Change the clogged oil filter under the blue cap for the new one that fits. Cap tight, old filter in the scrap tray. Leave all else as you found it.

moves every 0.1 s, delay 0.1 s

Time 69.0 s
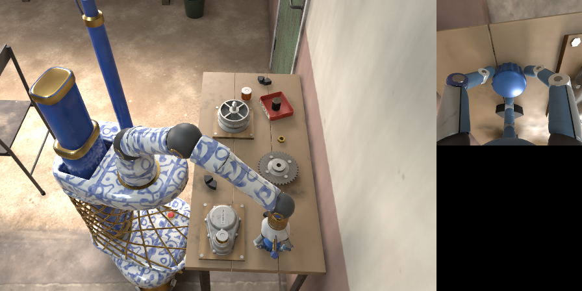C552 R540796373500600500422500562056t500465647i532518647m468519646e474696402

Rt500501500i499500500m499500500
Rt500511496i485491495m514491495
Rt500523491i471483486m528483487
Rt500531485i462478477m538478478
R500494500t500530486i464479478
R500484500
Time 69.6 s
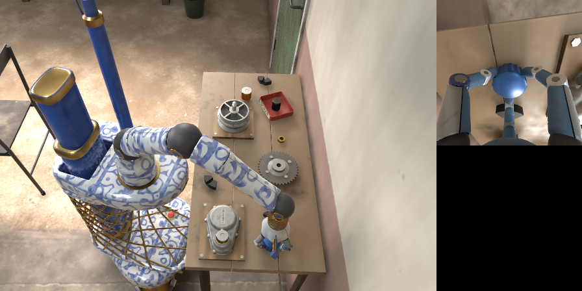C552 R540796373500600500422500562051t500468646i529517646m470518646e474696403

R499471500
R499458500
R491451500499500498500
R480453500496499495500
R465459499494498493500
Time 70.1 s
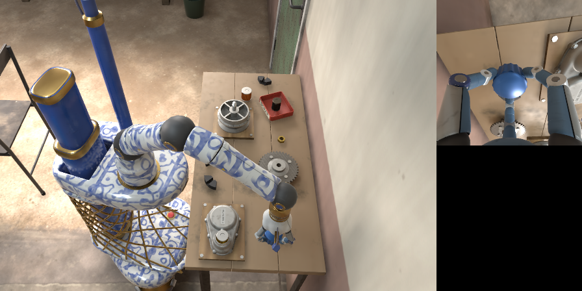C552 R538778373502600499422503562051t500468646i529517646m470518646e464686407

R455470499494498492500
R448480499495499494500
R446488499499499499500e455479513
R446496498503499505500e460490495
R448502496507498510500e468499482
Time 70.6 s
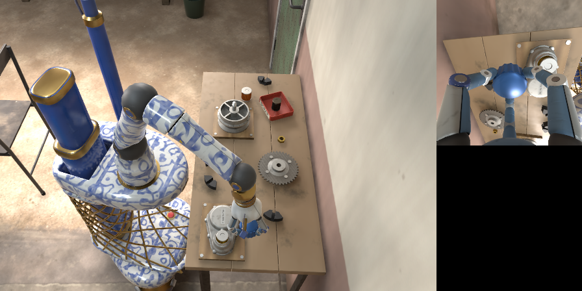C552 R514765372512599492421514559051t500468646i529517646m470518646e440672415

R459509497507498511500e480504479
R476516499505499507500e492505482
R490516500
R498508500501500501500
R500502500
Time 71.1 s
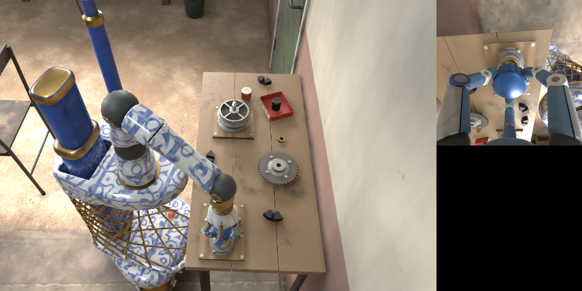C552 R499771372501600500419501558051t500468646i529517646m470518646e435673409

hold
hold
R500509499
R500518499
R500520500
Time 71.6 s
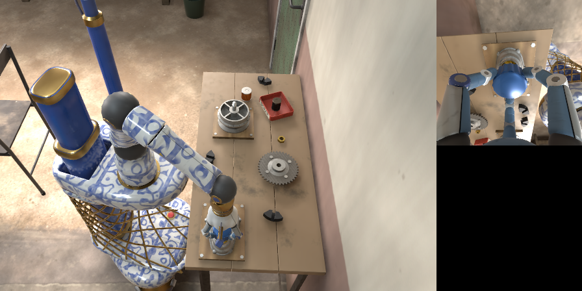C552 R499774372500600500419500558051t500468646i529517646m470518646e436674407

R501515500
R501512500
R500510500
R499506500
Rm536477479
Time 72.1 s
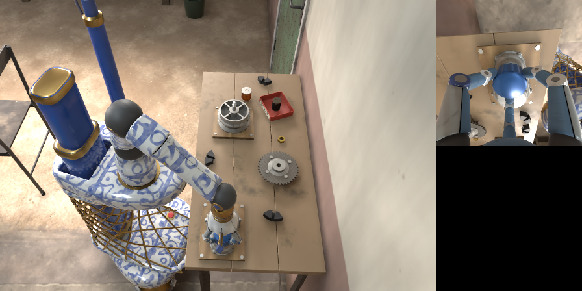C552 R499781371500600500419500558051t500468646i529517646m471518646e437676404

hold
hold
R500501500500518500500
R499501500500537500500
R499501500500550500500
R499501500500555500500
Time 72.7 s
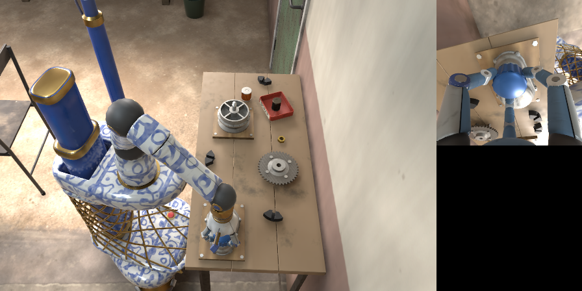C552 R499781371500600500443500582051t500468646i529517646m470518646e439675406

R499501500500557500500
R499501500500559500500
R499501500501559500500
R499501500501558500500
R499501501500558500500
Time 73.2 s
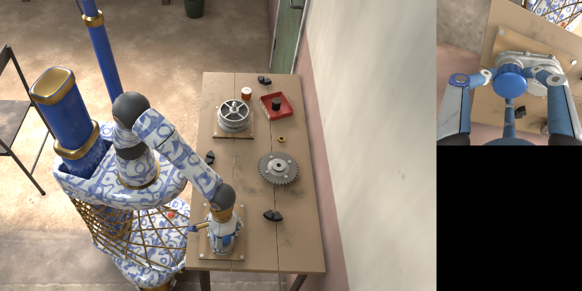C552 R499781371500600500541500591051t500468646i529517646m470518646e442674410

R499501501500558500500
R499501501501559500500
R499501501501558500500
R499501501500559500500
R499501501500559500500
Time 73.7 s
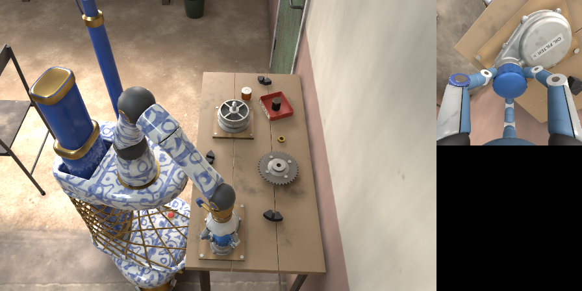C552 R499781372500600500599500512051t500468645i529517646m470518646e445673414

R499501501501559500500
R499501501501558500500
R500501501501558500500
R500502501500559500500
R500502501500558500500
